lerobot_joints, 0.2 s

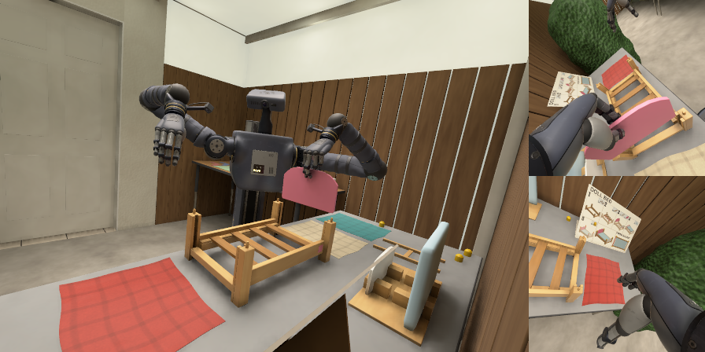R joints 11 120 5 121 104 -57 35, 443 -360 293, 0 0 -100, 100 0 0, 96, tips 15 -12 123, 21 106 124, 4 106 125, -13 107 122, -28 104 102. L joints 86 45 -53 122 95 -86 18, 416 94 280, 0 0 -100, -50 86 0, 1, tips 14 -38 124, 22 -55 125, 6 -54 125, -10 -43 56, -22 -42 51. Torso joints 596. Base. Camera 1195 -282 390, -95 26 -16, 24 96 13
{"right_j1.pos": 10.8, "right_j2.pos": 120.2, "right_j3.pos": 5.2, "right_j4.pos": 120.6, "right_j5.pos": 103.8, "right_j6.pos": -56.8, "right_j7.pos": 34.9, "right_grip.pos": 100, "right_thumb_x.pos": 14.9, "right_thumb_y.pos": -12.0, "right_thumb_z.pos": 123.1, "right_index_x.pos": 21.1, "right_index_y.pos": 105.6, "right_index_z.pos": 124.2, "right_middle_x.pos": 3.9, "right_middle_y.pos": 106.3, "right_middle_z.pos": 125.3, "right_ring_x.pos": -12.5, "right_ring_y.pos": 106.7, "right_ring_z.pos": 121.6, "right_little_x.pos": -28.2, "right_little_y.pos": 104.4, "right_little_z.pos": 102.2, "left_j1.pos": 86.4, "left_j2.pos": 45.2, "left_j3.pos": -52.6, "left_j4.pos": 121.7, "left_j5.pos": 95.3, "left_j6.pos": -85.8, "left_j7.pos": 17.9, "left_grip.pos": 1, "left_thumb_x.pos": 14.5, "left_thumb_y.pos": -38.1, "left_thumb_z.pos": 123.7, "left_index_x.pos": 21.6, "left_index_y.pos": -55.0, "left_index_z.pos": 125.4, "left_middle_x.pos": 5.6, "left_middle_y.pos": -54.0, "left_middle_z.pos": 124.9, "left_ring_x.pos": -10.2, "left_ring_y.pos": -42.9, "left_ring_z.pos": 56.2, "left_little_x.pos": -22.0, "left_little_y.pos": -42.1, "left_little_z.pos": 50.9, "t1.pos": 595.8, "forward.pos": 0.0, "left.pos": 0.0, "turn_left.pos": 0.0}

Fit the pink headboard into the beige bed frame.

{"right_j1.pos": 10.9, "right_j2.pos": 120.2, "right_j3.pos": 5.1, "right_j4.pos": 120.6, "right_j5.pos": 103.8, "right_j6.pos": -56.8, "right_j7.pos": 35.0, "right_grip.pos": 100, "right_thumb_x.pos": 14.9, "right_thumb_y.pos": -12.0, "right_thumb_z.pos": 123.1, "right_index_x.pos": 21.1, "right_index_y.pos": 105.6, "right_index_z.pos": 124.3, "right_middle_x.pos": 3.9, "right_middle_y.pos": 106.3, "right_middle_z.pos": 125.3, "right_ring_x.pos": -12.6, "right_ring_y.pos": 106.7, "right_ring_z.pos": 121.6, "right_little_x.pos": -28.2, "right_little_y.pos": 104.3, "right_little_z.pos": 102.2, "left_j1.pos": 85.5, "left_j2.pos": 45.9, "left_j3.pos": -54.0, "left_j4.pos": 123.8, "left_j5.pos": 94.2, "left_j6.pos": -84.0, "left_j7.pos": 19.0, "left_grip.pos": 0, "left_thumb_x.pos": 17.9, "left_thumb_y.pos": -76.2, "left_thumb_z.pos": 102.7, "left_index_x.pos": 19.4, "left_index_y.pos": -34.0, "left_index_z.pos": 115.4, "left_middle_x.pos": 4.7, "left_middle_y.pos": -34.0, "left_middle_z.pos": 112.0, "left_ring_x.pos": -10.5, "left_ring_y.pos": -42.3, "left_ring_z.pos": 56.0, "left_little_x.pos": -21.5, "left_little_y.pos": -41.7, "left_little_z.pos": 51.2, "t1.pos": 595.9, "forward.pos": 0.0, "left.pos": 0.0, "turn_left.pos": 0.0}
